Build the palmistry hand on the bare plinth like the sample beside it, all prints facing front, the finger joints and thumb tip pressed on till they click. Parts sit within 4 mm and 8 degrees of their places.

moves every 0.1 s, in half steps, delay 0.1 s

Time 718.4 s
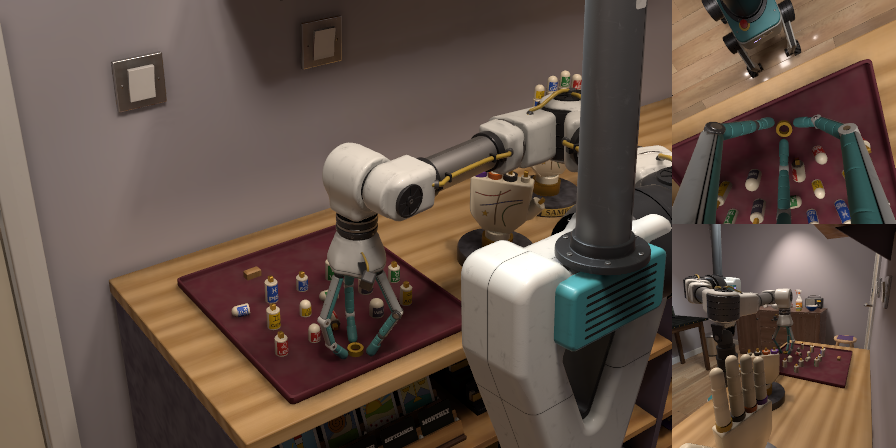C530 R507716530500600500406500534033t500477699i520511699m480511700e589643570

Rt500504500i496498500m504498500
Rt500504500i496498500m504498500
Rt500504500i495498500m505498500
Rt500501499i498499499m502499499
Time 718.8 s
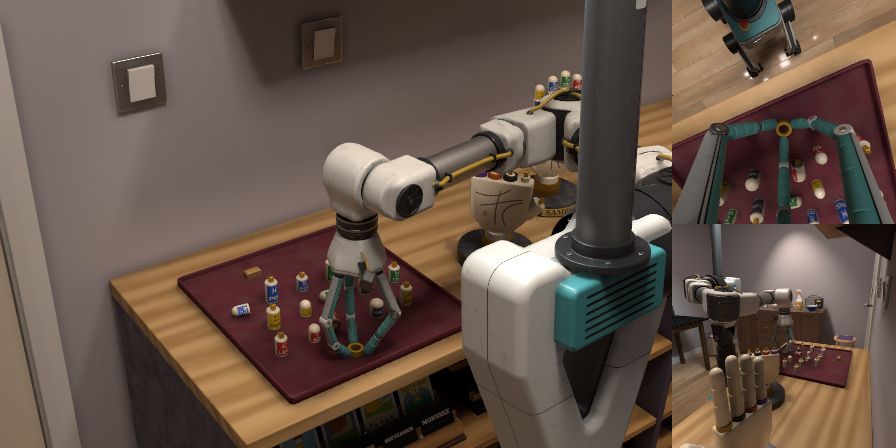C530 R507716530500600500406500534022t500482699i515509700m485508700e589643570

Rt500504498i493496497m507496497
Rt500509497i487493495m512493495
Rt500511497i485492495m514492495
hold
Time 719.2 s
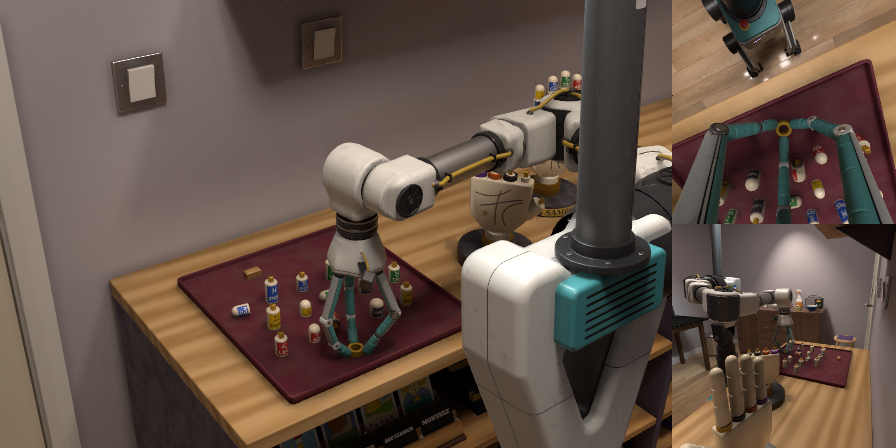C530 R507716530500600500406500534020t500483699i514508699m486508699e589643570

hold
R501474497t500509497e503482501
R505448502e508464503
R524420522
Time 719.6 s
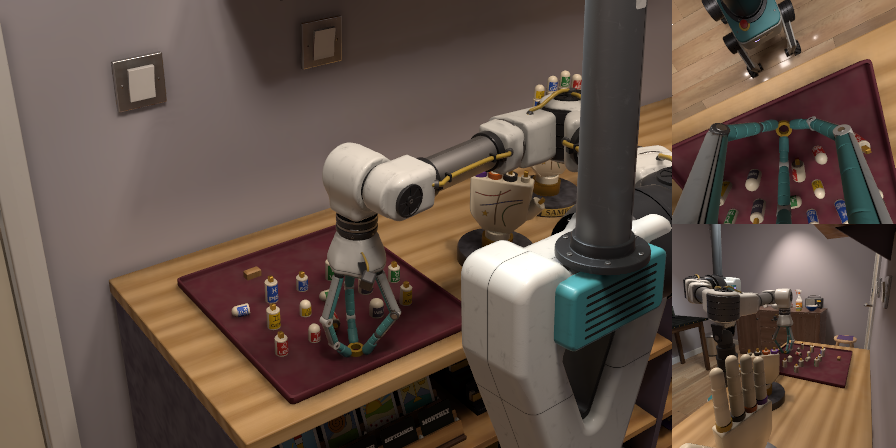C530 R507715530500600500406500534019t500484699i514508699m487508699e589642570

R548410543
R571412567
R587422582
R595428589
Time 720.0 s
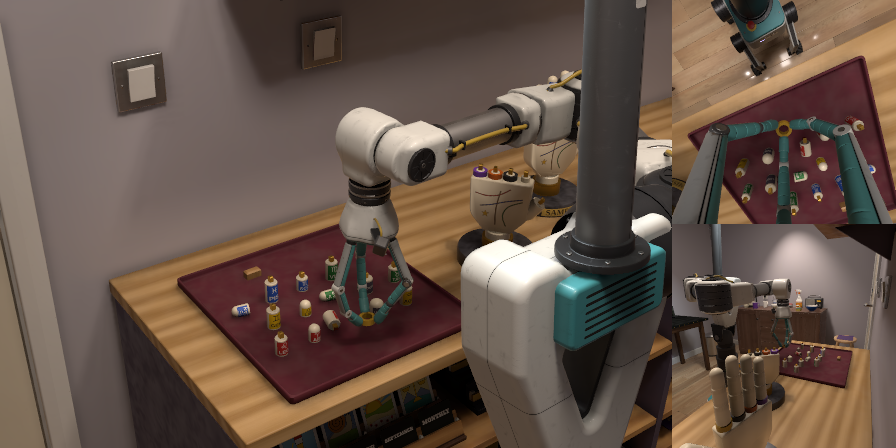C530 R513703535499600500406499534019t500484698i514508699m486508699e598634571

R597432593
R597432593
R597432593
R597432593e612472469
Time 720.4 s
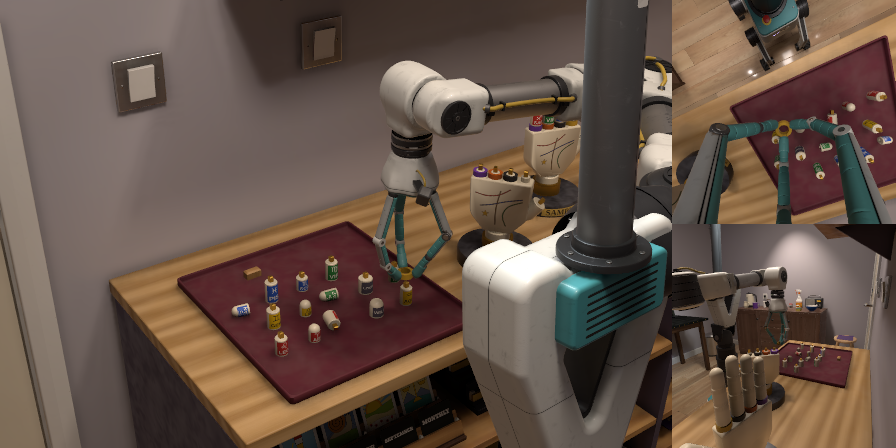C530 R528692550499600500406499534019t500484698i514508699m486508699e618629569

R597432593
R597432593
R597432593
R597432593
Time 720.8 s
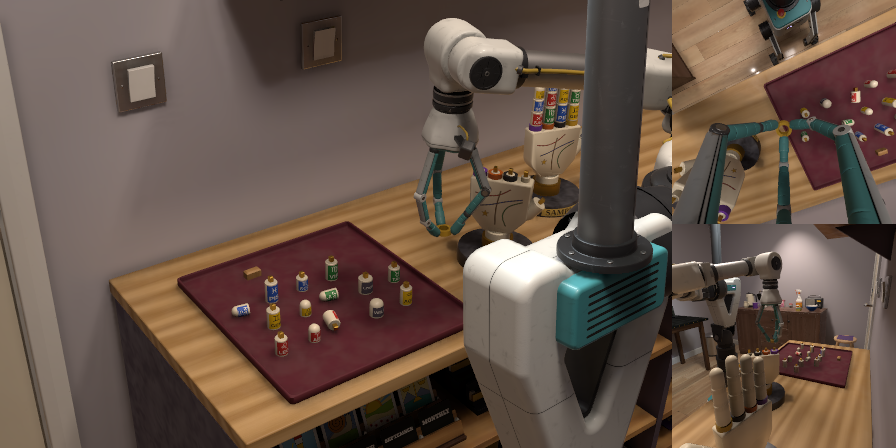C530 R544681565499600500406499534019t500484698i514508699m486508699e635625564

R600436593
R601440595
R601444595
R601448595
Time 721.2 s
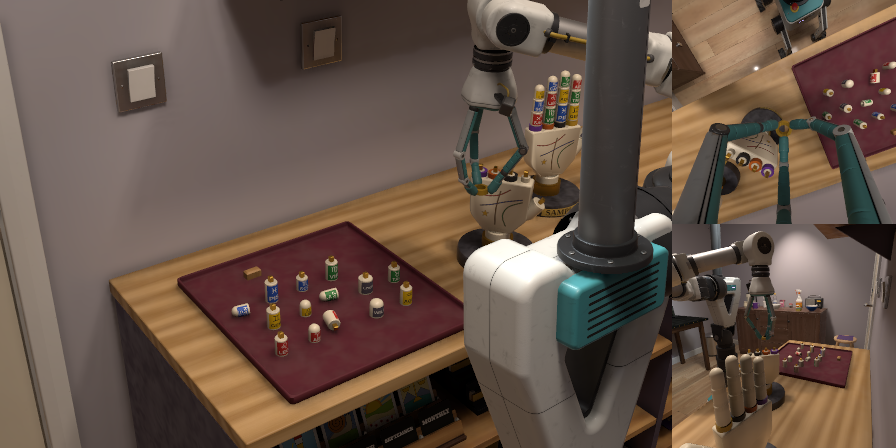C530 R560671581499600500406499534019t500484698i514508699m486508699e646624559

R595456589
R578478571
R555500549
R530510525
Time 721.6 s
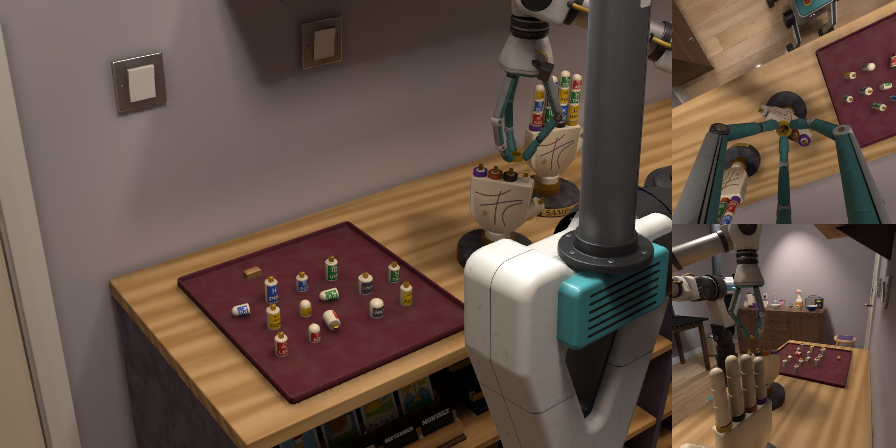C530 R576664595499600499406499534019t500484698i514508699m486508699e652624555

hold
R504502503
hold
Rt500508498i487491495m514493495
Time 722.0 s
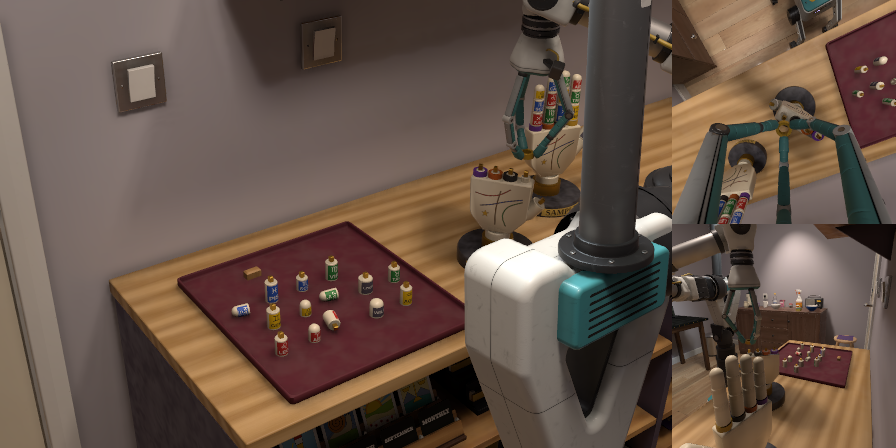C530 R580666599499600500406500534019t500484698i514508699m486508699e654625554

hold
hold
hold
R497496495t500509497i486493494e502496499
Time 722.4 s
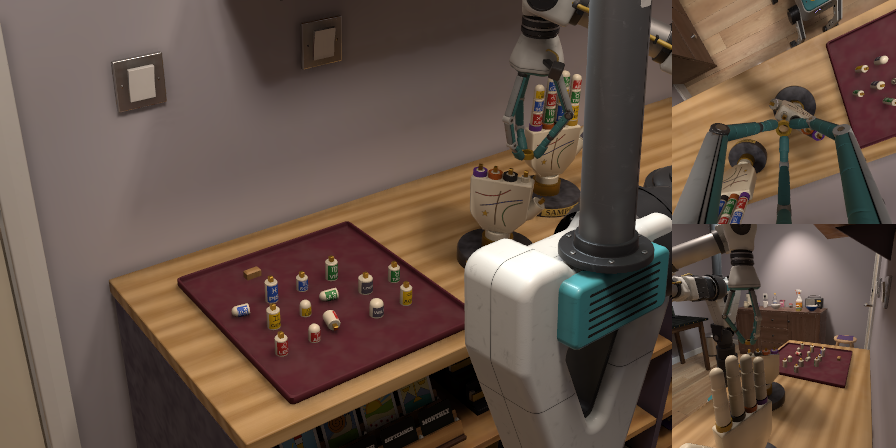C530 R580666599500600500406500534019t500483699i514507699m487508699e654625554

Re502494499
hold
hold
hold
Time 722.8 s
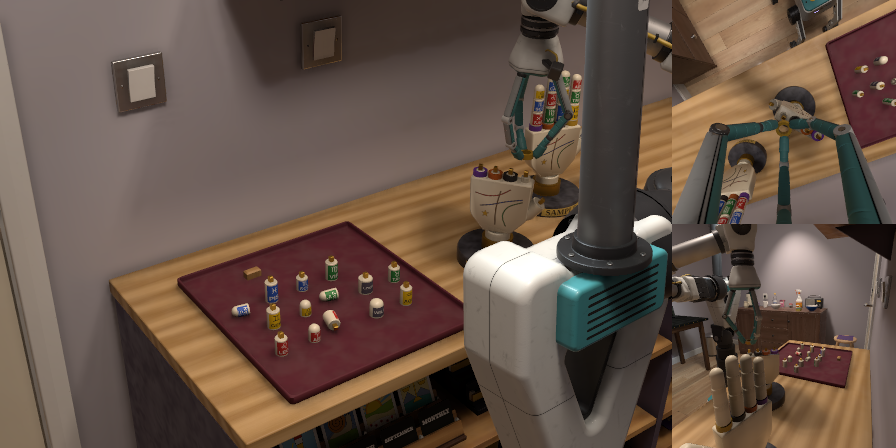C530 R579666599500600500406500534019t500483699i514508699m487508699e654624554

hold
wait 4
R501508488m513492495
R502522481503500501500
R502536481
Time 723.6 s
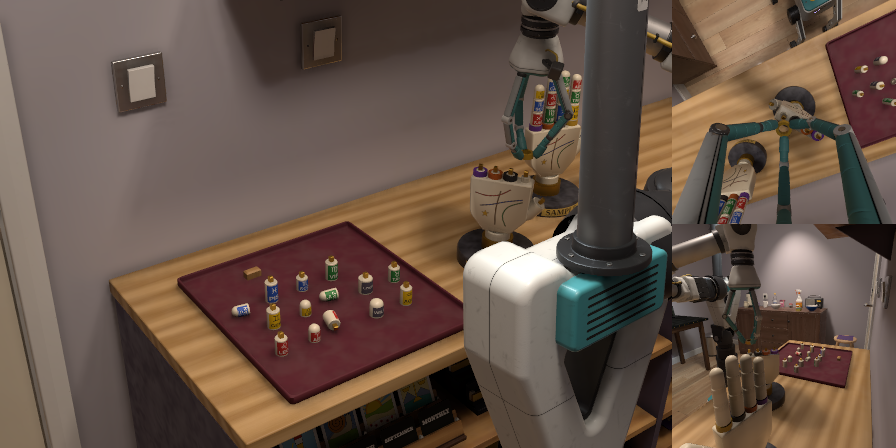C530 R579666599500600500406500534019t500483699i514508699m487508699e654624554

R503542487503500501500
R501536493
R500528496
R498520496
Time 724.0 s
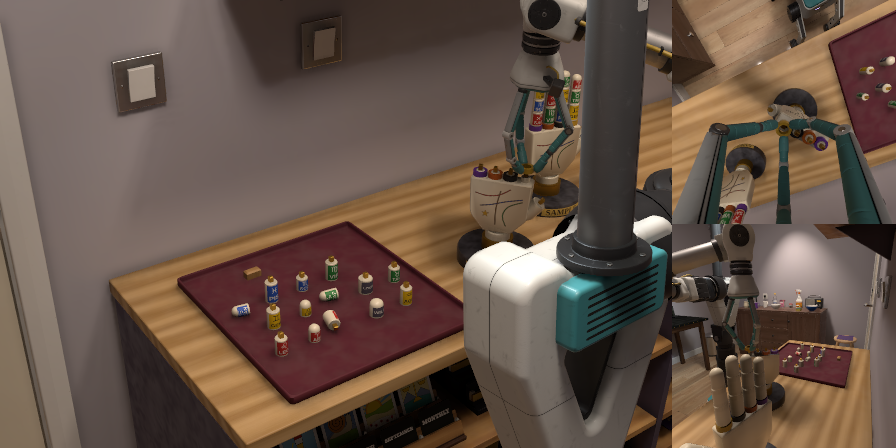C530 R580673597499600501406499534019t500483699i514508699m487507699e657626552

R498516496
R498510496
hold
R501500497
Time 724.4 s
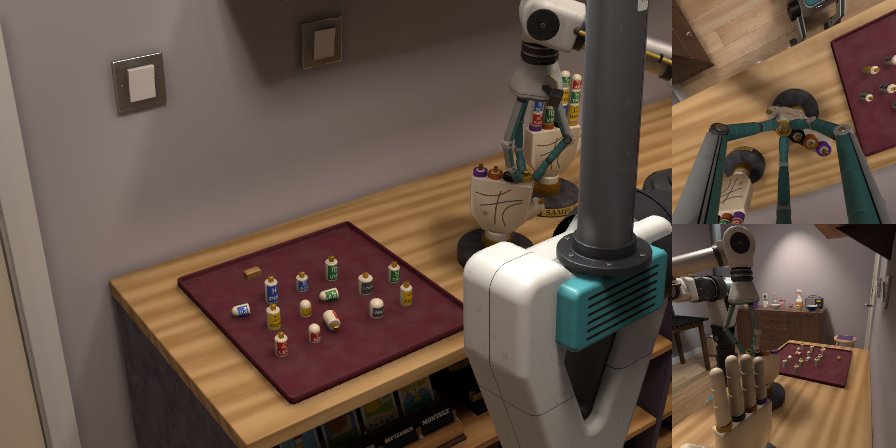C530 R580676597499600501406499534019t500483699i514508699m487507699e657627551

hold
R501498497
hold
hold
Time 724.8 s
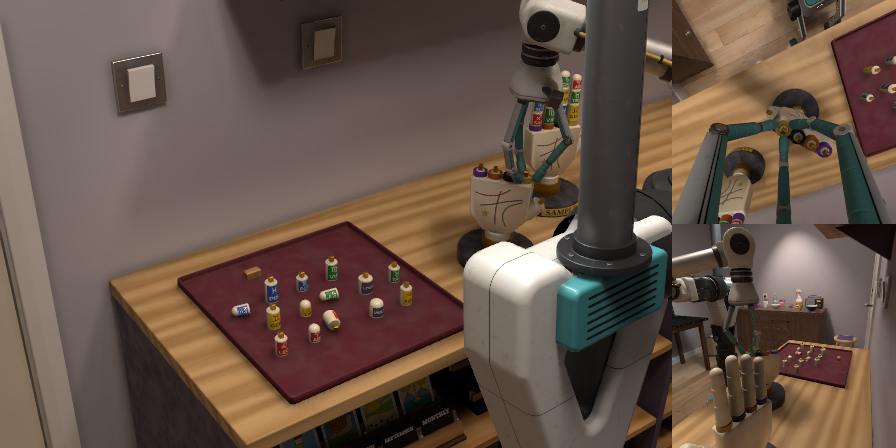C530 R580676597499600501406499534019t500483699i514508699m487507699e657627551

Rt500507498i490495496m511494496
Rt500502500i497498499m504498499
Rt500499500i501500500m499500500
Rt500499500i501500500m499501500
Rt500498500i501501500m498501500
Rt500498500i502501500m498501500
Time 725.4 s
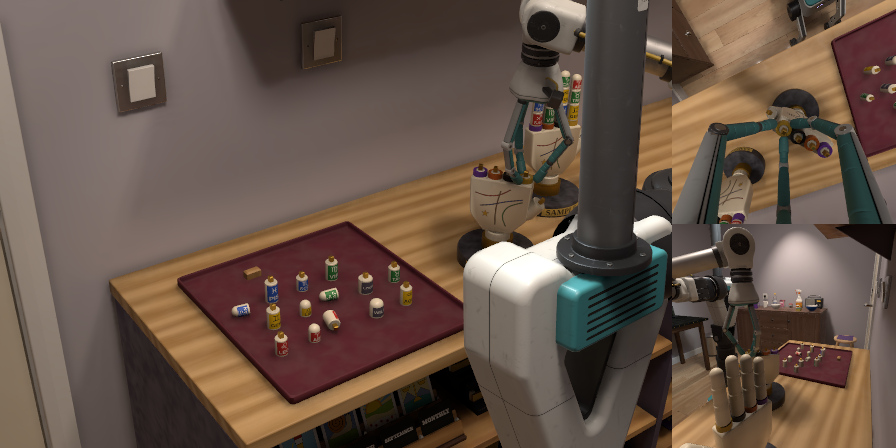C530 R580676597499600501406499534023t500481699i516508699m485508699e657627551

hold
Ri502501500m497502500
R498494496t500499500i502501500
R498474496i501501500
R490454494i501501500
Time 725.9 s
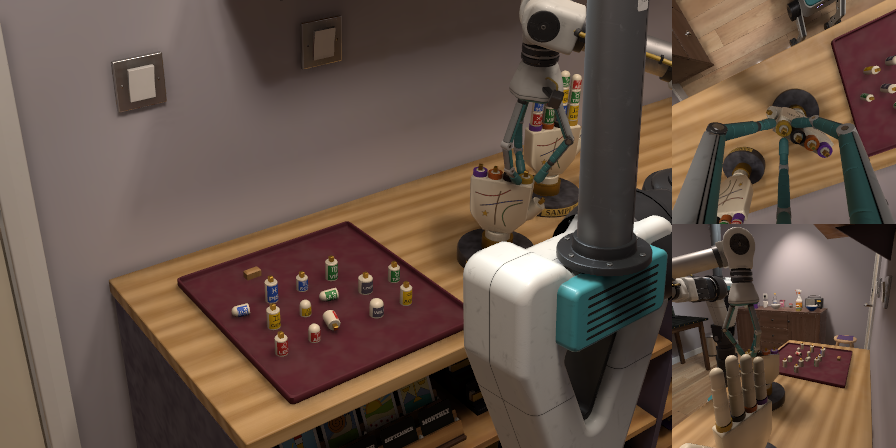C530 R580676597499600501406499534028t500479699i518510699m482510699e657627551

R459450485500496500500
R424460473502492499500
R391486465502488499500t500499500
R375508459499486498500e422492545
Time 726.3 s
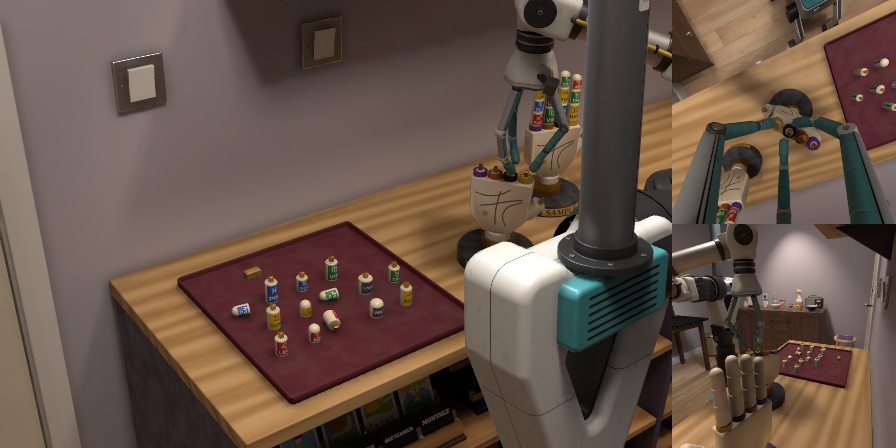C530 R575670595499600501405498533030t500479699i519511699m481511699e653626554

R369524456499484498500e413494545
R366528455500484500500e409498543
R365530453500484500500e406500540
R365532453500486500500
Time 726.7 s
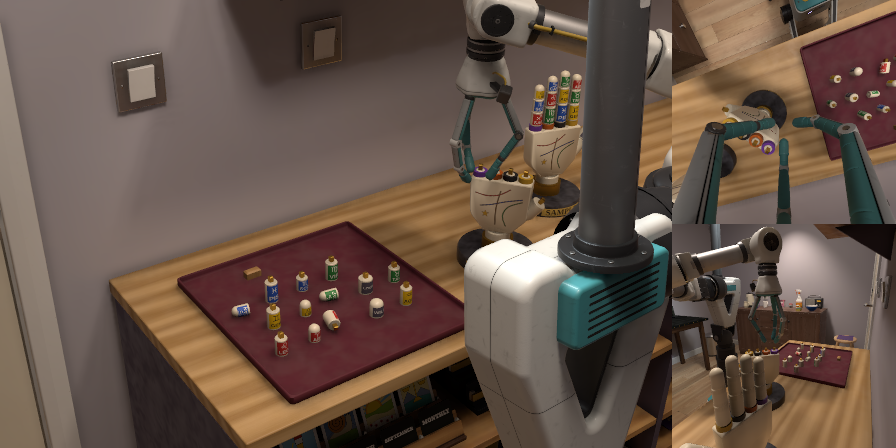C530 R555672589500600501403500525031t500478699i519511699m481511699e639624562

R364532456498486501500
R364530456498486501500
R364530456499484503500
R365532453501484502500
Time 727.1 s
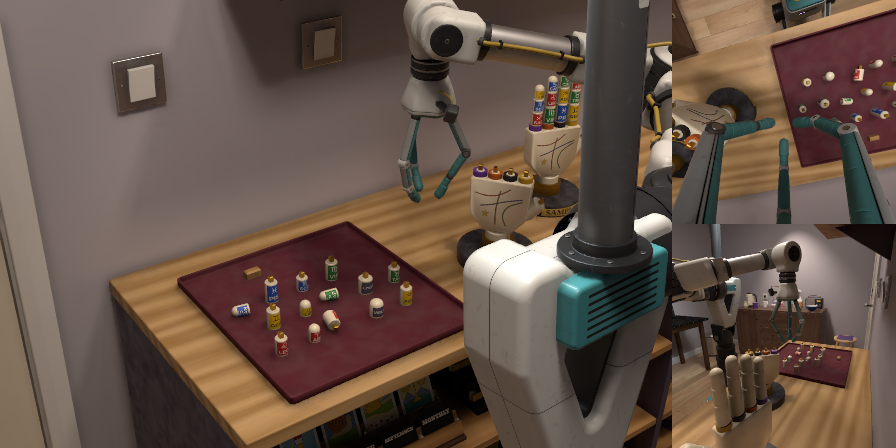C530 R533678583500600501401500517031t500478699i519511699m481511699e621625568

R365532453501484502500e381512512
R366532455500486500500e380508506
R366534455500486500500e377510499
R366534455500484500500e376514492
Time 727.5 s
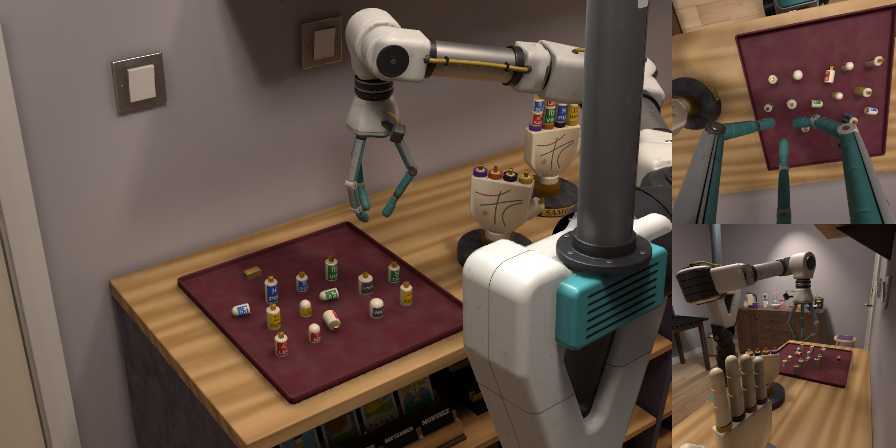C530 R511683577500600500400500508031t500478699i519511699m481511700e602626571

R368538454501484502500e379518486
R369540456501484502500e378518480
R372542458501486502500
R380542461501486502500
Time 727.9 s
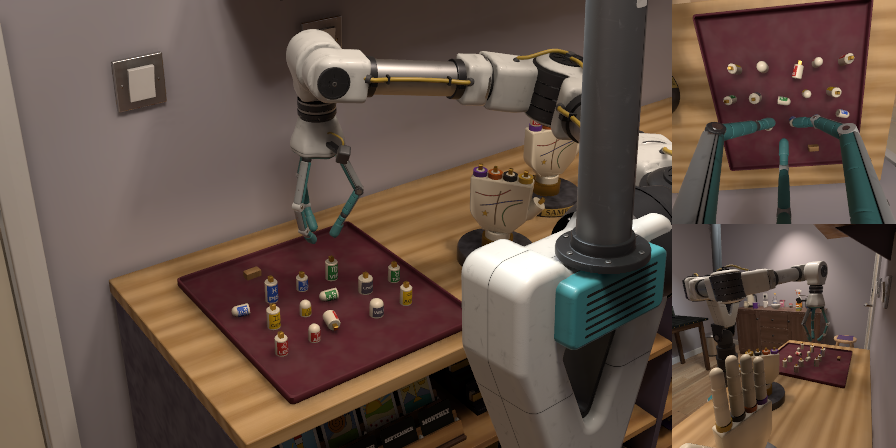C530 R490690570500600500400500500031t500478699i519511699m481511699e581628569

R408546467
R439544476501492502500
R471532487
R488518495
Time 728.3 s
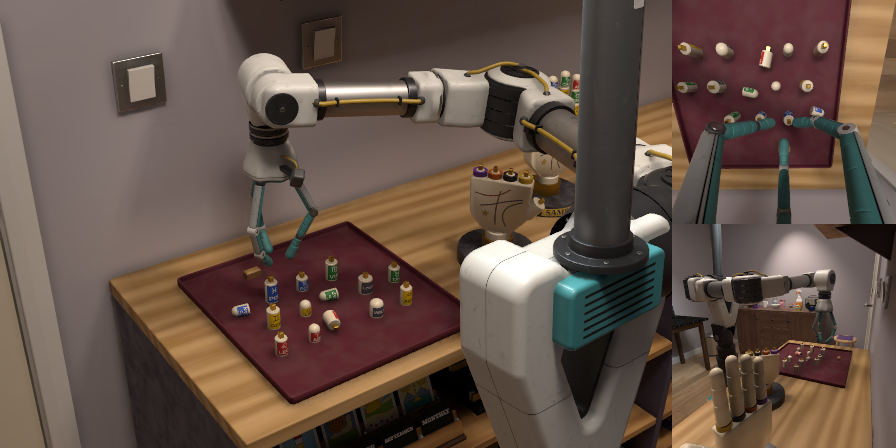C530 R474697565500600500400500494031t500478699i519511699m481511700e565632565

hold
hold
hold
hold
hold
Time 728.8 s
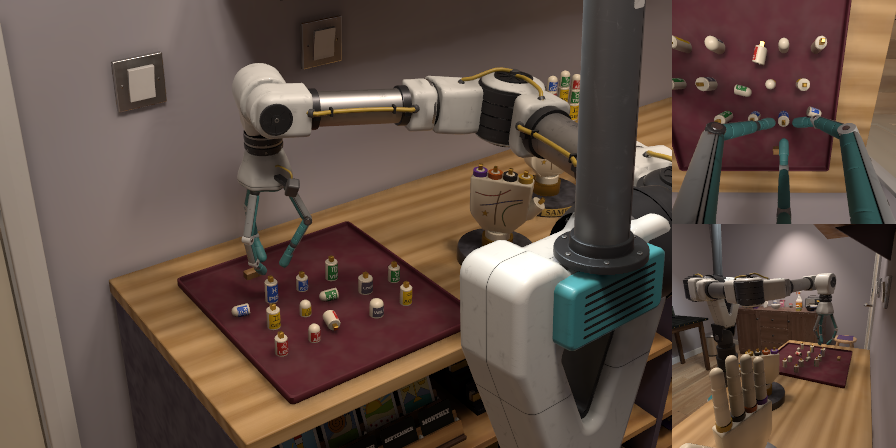C530 R472700565500600500400500492031t500478699i519511699m481511700e564633565

R501498497
hold
hold
R501498497
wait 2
R501514497t500499500i501501500m499501500
R501530497
R501544497
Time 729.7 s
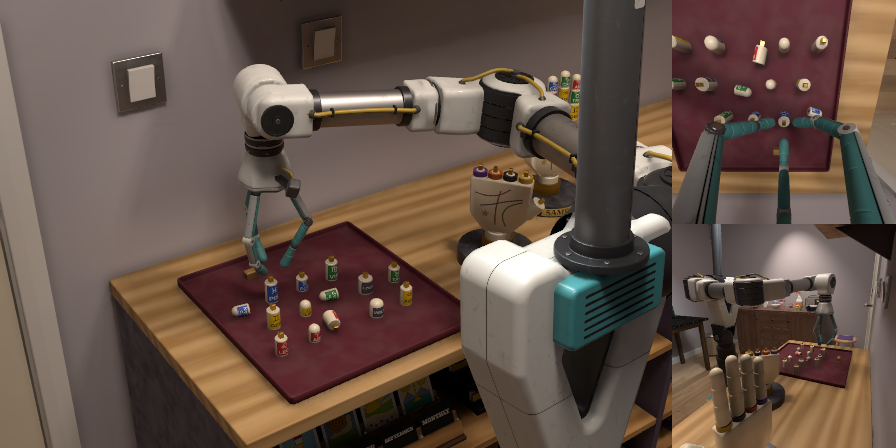C530 R472701565500600500400500493032t500477699i519511699m481511700e565633565

R499548498
R499542498
R501534497
R500520496
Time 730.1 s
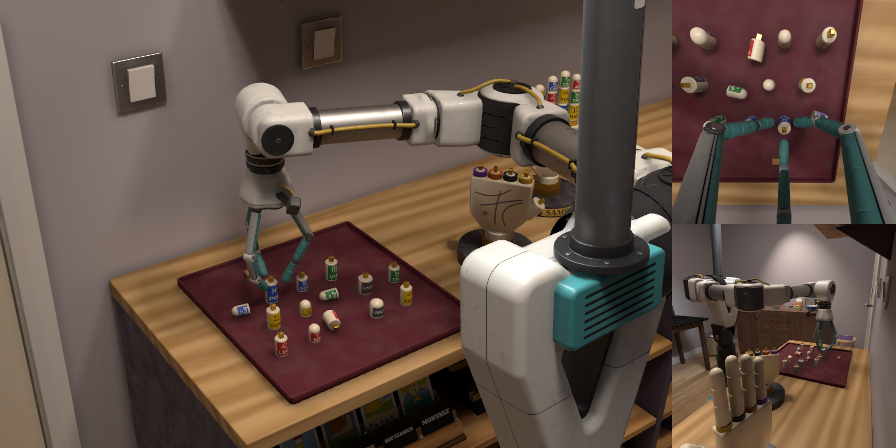C530 R472708565500600500400500493033t500477699i520511699m480511700e565637565

hold
hold
hold
Rt500502500i498499500m503498500
Rt500504500i496498500m504497500
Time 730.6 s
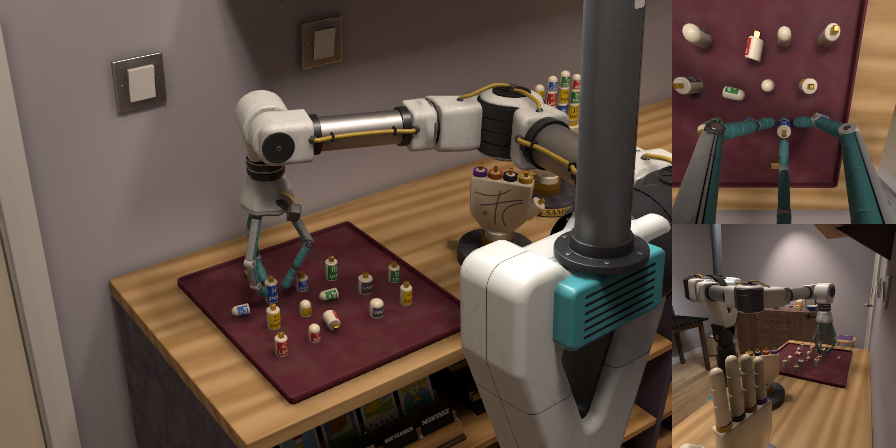C530 R472710565500600500400500493033t500477699i520511699m480511700e565639565

Rm504497500
Rt500504500i496498500m504498500
Rt500504500i496498500m505498500
Rt500504500i496498500m505498500
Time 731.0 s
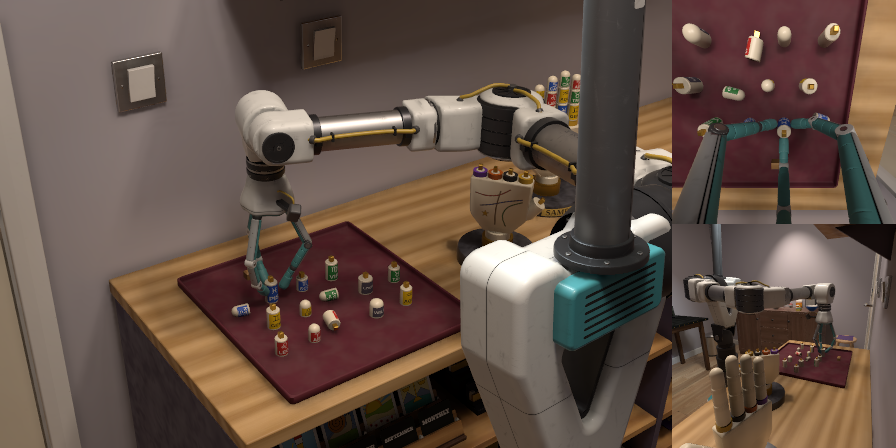C530 R472710565500600500400500493022t500482699i515509699m485508700e565639565

Rt500504500i496498500m505497500
Rt500502499i496497498m504497498
Rt500509496i487492494m513492494
Rt500516494i478487491m522488490
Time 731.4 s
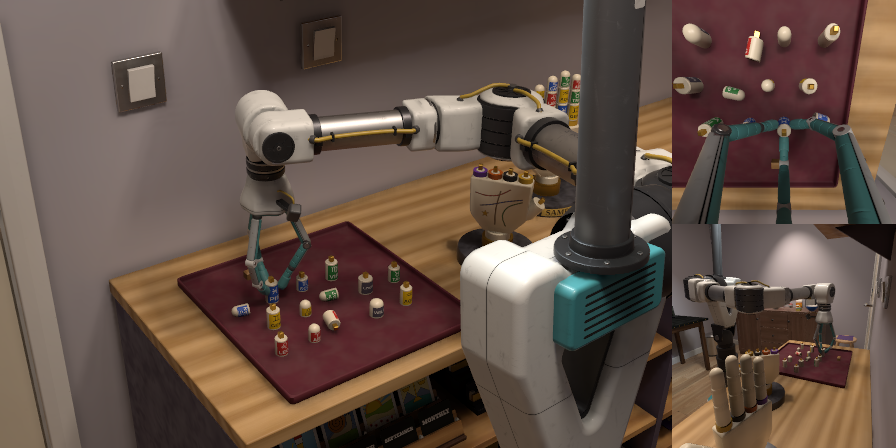C530 R472710565500600500400500493018t500484699i514508699m488507700e565639565

Rt500519493i476487490m524487489
Rt500518494i477487490
Rm522488490
Rt500517494i477486490
hold
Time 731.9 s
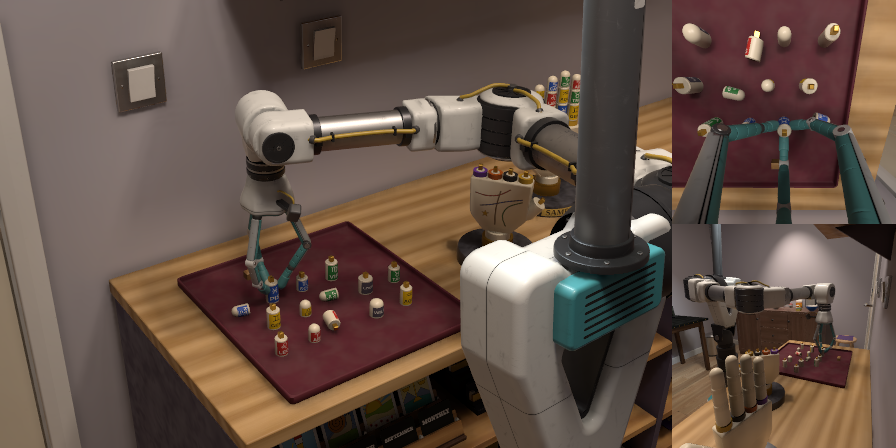C530 R472710565500600500400500493015t500486698i513508699m489506699e565639565

hold
R502474499e498482501
R507450501500502500500
R529424510500508500500
R560414517500516500500
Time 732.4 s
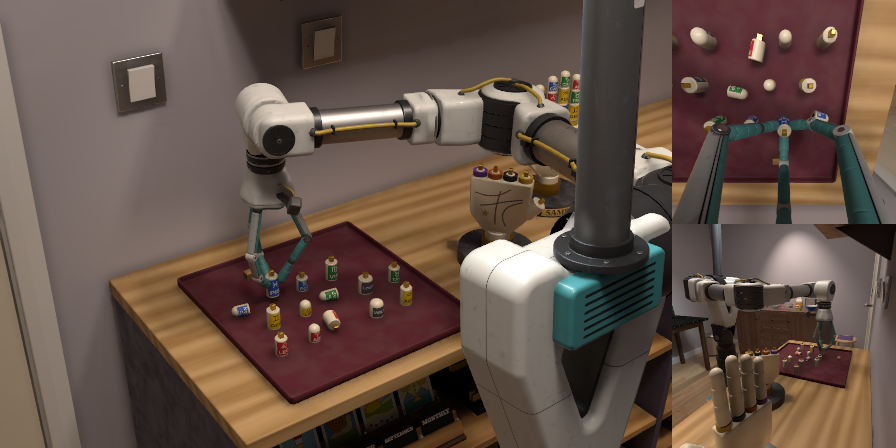C530 R473706565500600500400500493015t500486698i513508699m489506699e565637565

R589414532500524500500
R610422537500530500500i478483489m522491491
R621430541499534498500i479480489m520494492e613468525
R623434542499534498500t500514495i484479490m514498495e614468519
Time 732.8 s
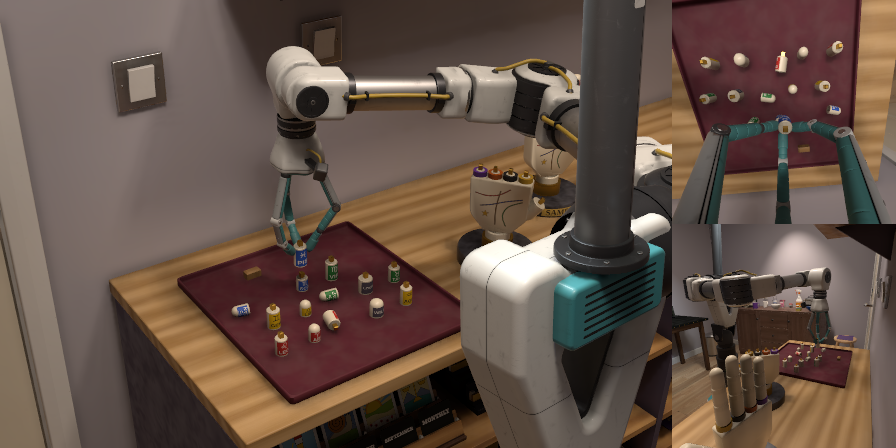C530 R487693570499600500400499506012t500486698i511511699m493503697e577631569

R626434543499534498500t500511497i488480493m507499498
R626434543499534498500i488480492m505500498
R626434543499534498500t500512496i487479492
R626436543499534498500i487480492m506501498
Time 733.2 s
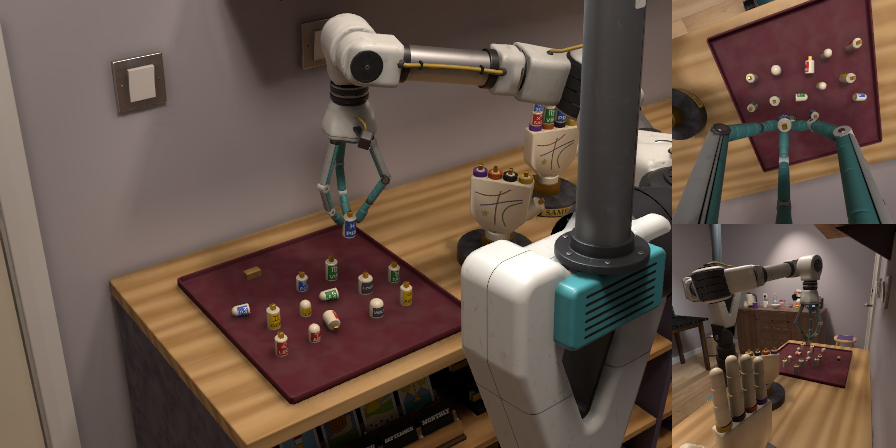C530 R507683577499600500403499525011t500485699i512509699m495503697e596626571

R626436543499534498500
R624434543502534499500t500514495i486480491m504500499e607476485
R624434543501534497500e602474481
R623434542499534498500i485480491m502499500
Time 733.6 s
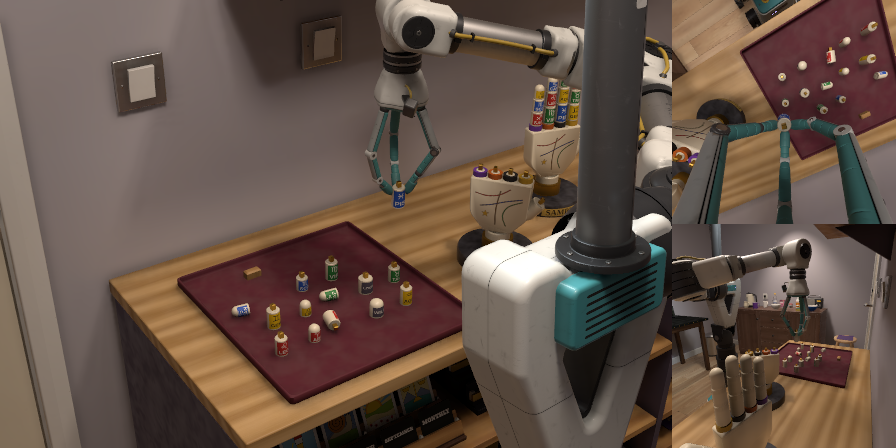C530 R527673584499600500410499543012t500484698i514508699m496504697e614623570

R626438543499534498500
R627440544500534500500
R630446545502534499500
R630448543499534498500t501515495i483481491m501500500
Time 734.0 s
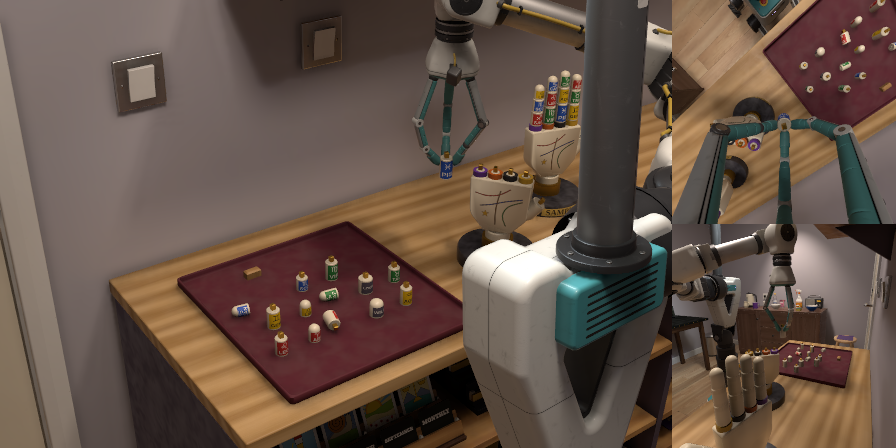C530 R548664592499600500419500559012t500484698i514508699m496504697e629620566

R628454542499534498500
R622462540499532498500
R596482533502526499500
R569502522502518499500t501515495m500499500
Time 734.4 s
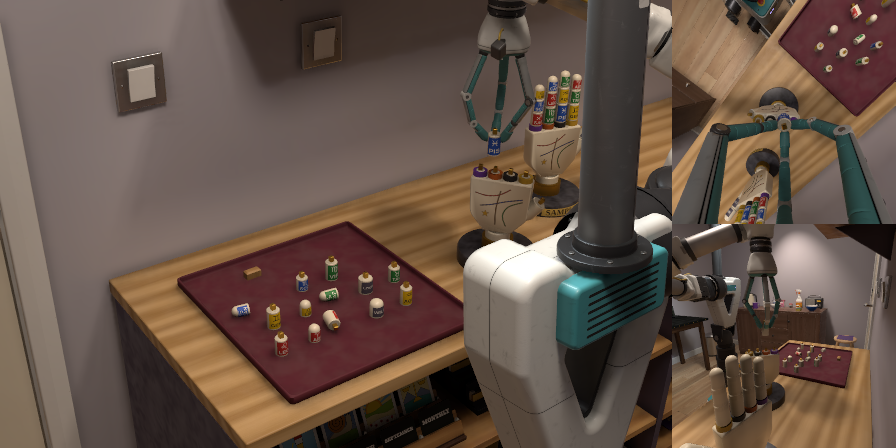C530 R568657598500600499431500573012t500485698i514508699m496504698e642620560

R537512511
hold
hold
hold
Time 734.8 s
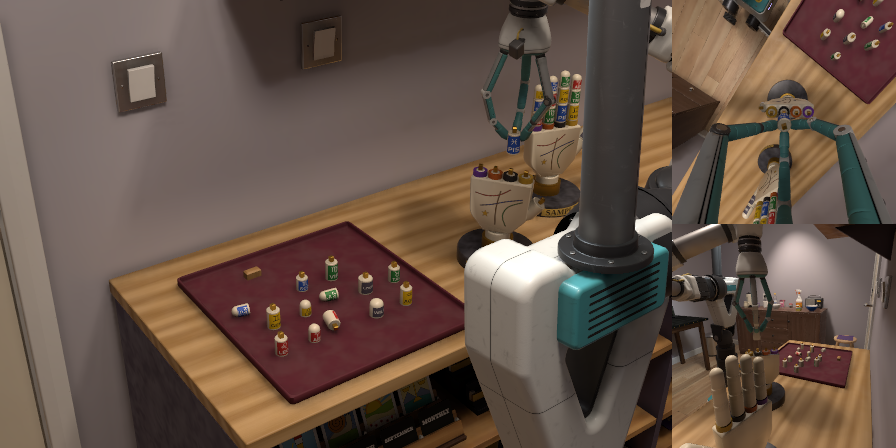C530 R575659601500600500436500577012t500485698i514508699m495504698e647622557

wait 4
R501502497496514502500
R504506498494526505500e511502495
R506516499490534507500
R506522499490534507500
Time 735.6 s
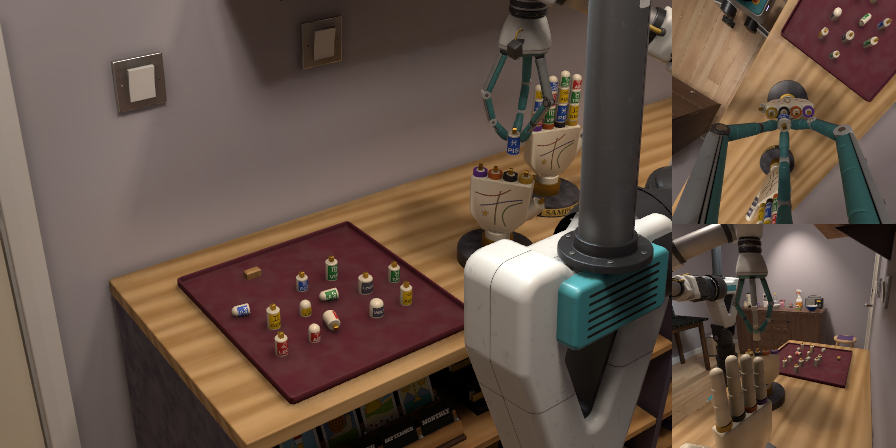C530 R575659601499600499440500580012t500485698i514508699m495504698e648622557

R504528498494524505500
R501530497496514502500
R500528496
R498522496
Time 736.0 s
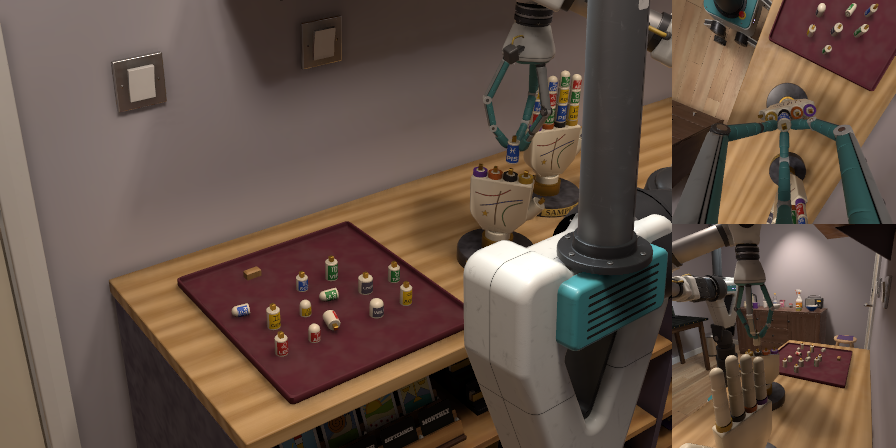C530 R575664601495600495453502588012t500485698i514508699m495504698e650623556

R500514496
hold
Rt501515495i484482491m500499500
Rt501517494i482480490m501499499
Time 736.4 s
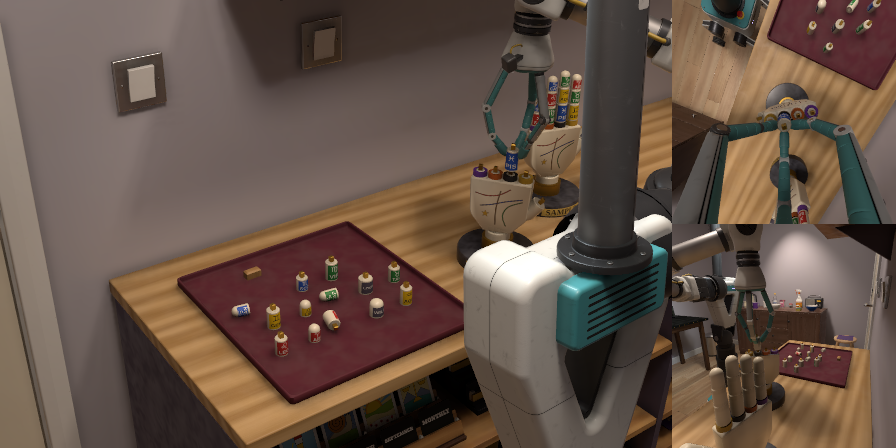C530 R575667601495600495453503588012t500485698i514509699m495504698e651624556

Rt501519493i480478489m503498499
Rt501519493i480476488m506496498
Rt501518493m505497498
Rt501518493m504497498
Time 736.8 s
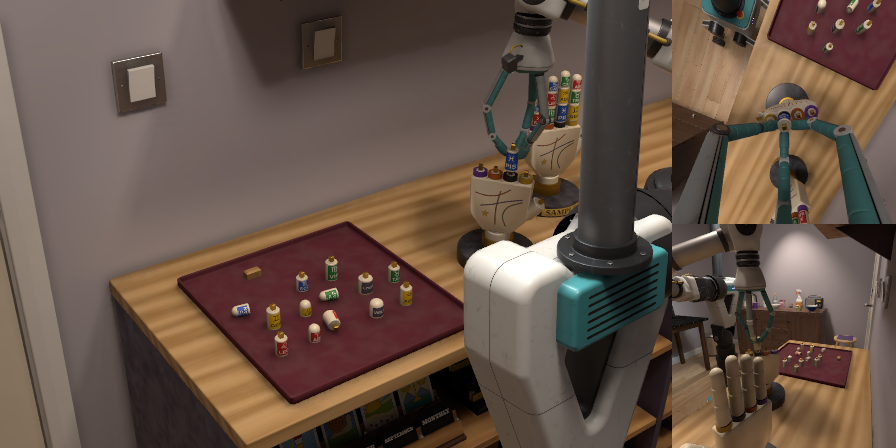C530 R575667601495600495453503588011t500485698i513509699m495503697e651624556

Rt501518494m503498499
Rt501518494
Rt501518494
Rt501518494m503498499
Rt501518494
Rt501518494
R499500498t501518493
R499508498t501518493
R501518497t501518494
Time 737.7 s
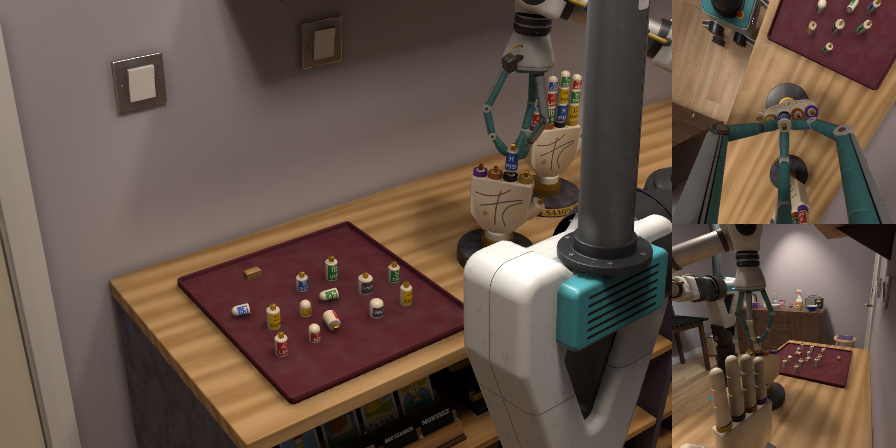C530 R575667601495600495453503588011t500485698i513509699m495503698e651624556

R500526496t501518494
R500532496500500500500t501518494
hold
Ri477485490m516490491
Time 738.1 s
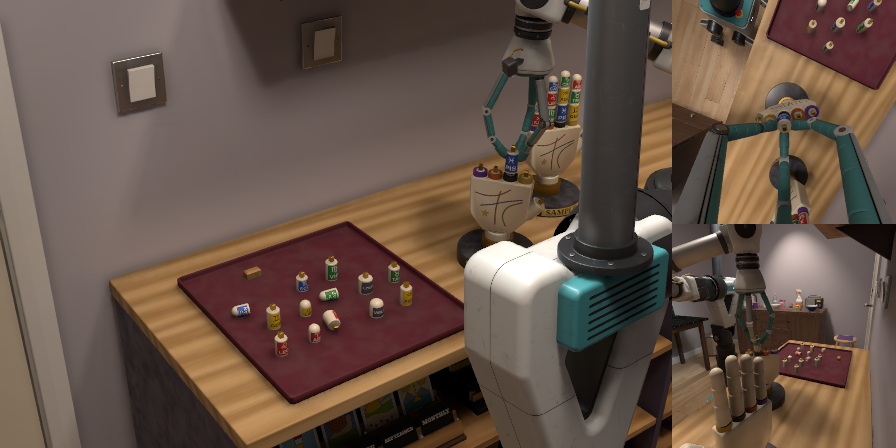C530 R575668601495600495453502588011t500485698i513509698m495503697e651625555

R498518496
R499506498
R496496497
R497482495t500513496i486488493m512494495
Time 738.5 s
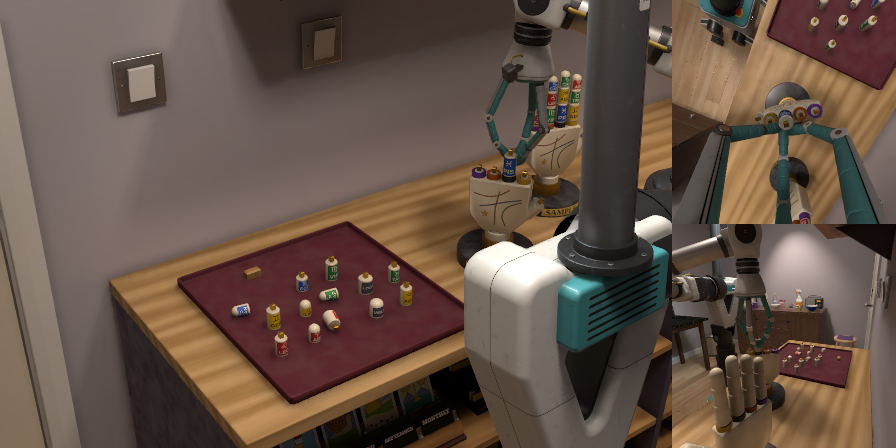C530 R576671601495600494453503588000t500491696i503506695m500499694e652625555

R497482495t500494504i508500504m491507506
Rt500497503i505498504
Rt500500502i503497503
Rt500503500i499497501
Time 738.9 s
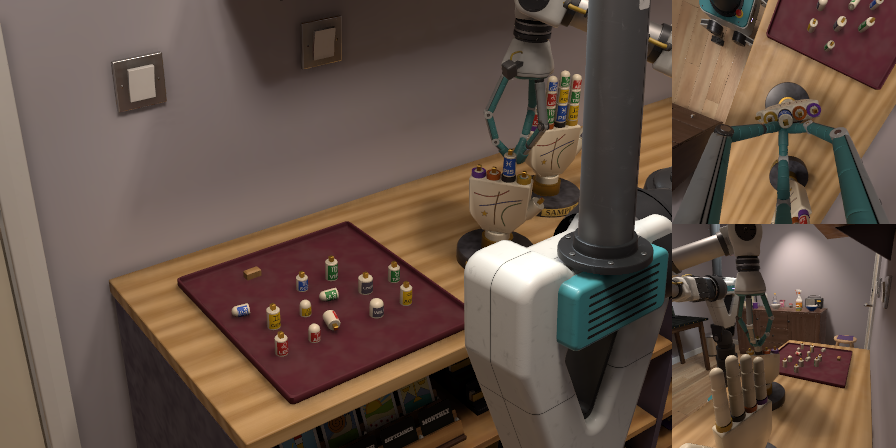C530 R575669601495600495453502588005t500488699i507506698m495503698e651625555

Rt500504500i498496500
Rt500505500i497496500m499500500
hold
Rt500506500i497496500
Rt500503499i499496499m502499499
Rt500510496i489491495m512493496
Rt500517493i481486490m521488491
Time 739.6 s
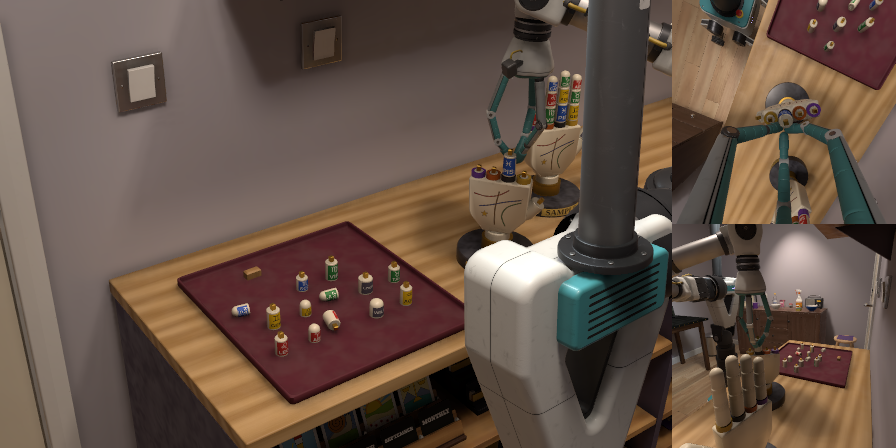C530 R575669601495600495453502588003t500493700i504505700m491505700e651625555

Rt500520491i476483486m524486488
hold
Ri477484487m523488489
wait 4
R503482501t500514494i481486490m520490491
R507466505t500501498i496494495m507498496
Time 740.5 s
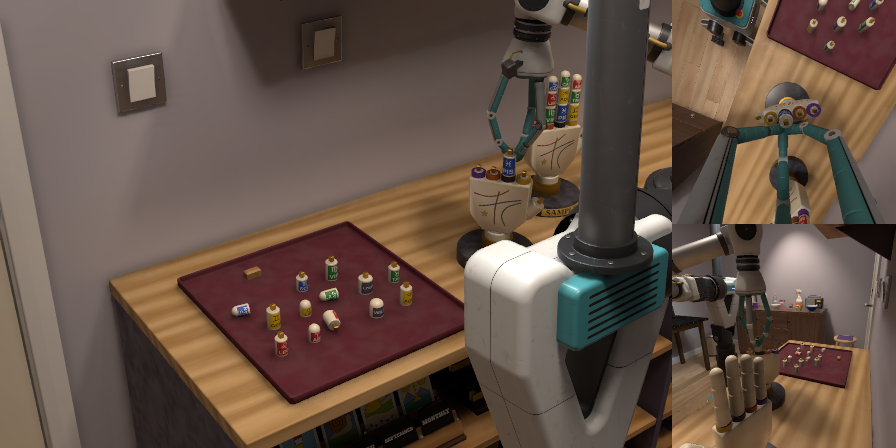C530 R575669601495600495453503588000t500496698i501504699m494502698e651625555

R506448508t500486500i512504499m492507500e491484504
R505444506t500482501i518508500m486510501e491480504
R504456503t500485502i516508502
R502472499
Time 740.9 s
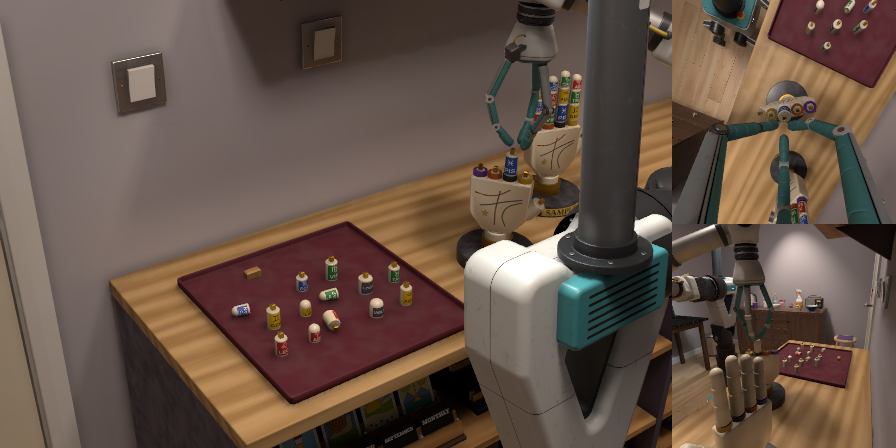C530 R577662602495600495453502588023t500481699i515509698m485509699e650623556

hold
hold
hold
hold
R479496484500496500500
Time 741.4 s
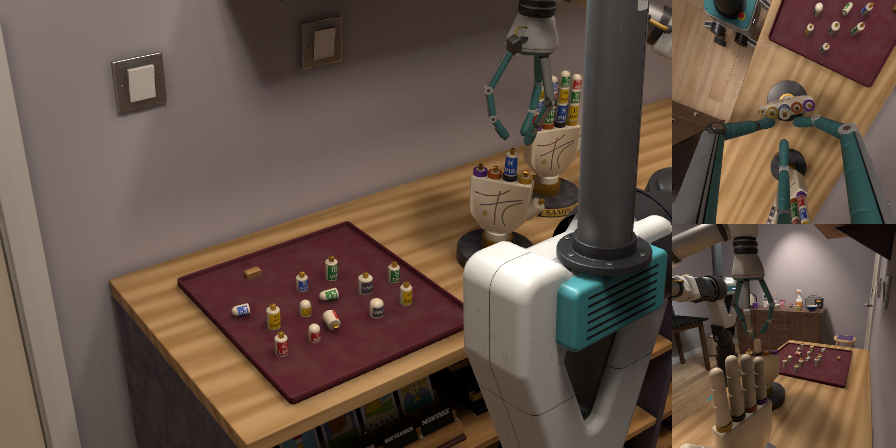C530 R577660603495600495453502588032t500477699i520511699m480511699e649621556

R456496470502490499500
R427494451502482499500
R405492438502478499500
R389492428503474501500
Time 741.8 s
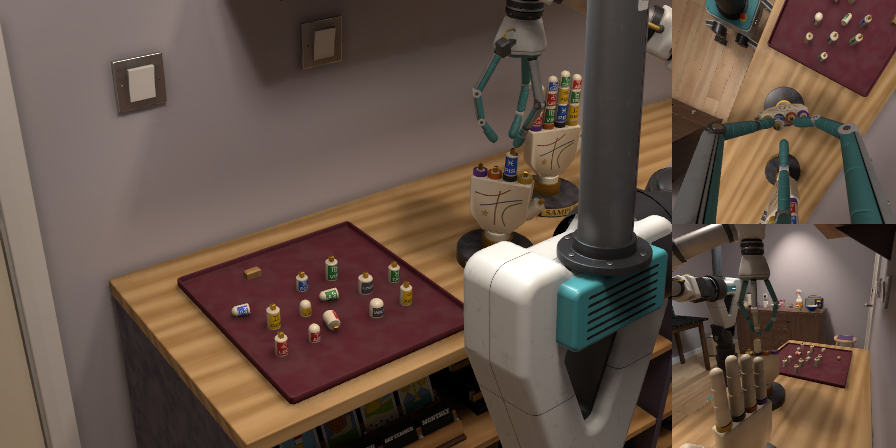C530 R570660598496600495448502586032t500477699i520511699m480511699e647621558

R380494423504472500500
R375502428504470500500
R373512433504468500500e417488530
R371528443502468499500
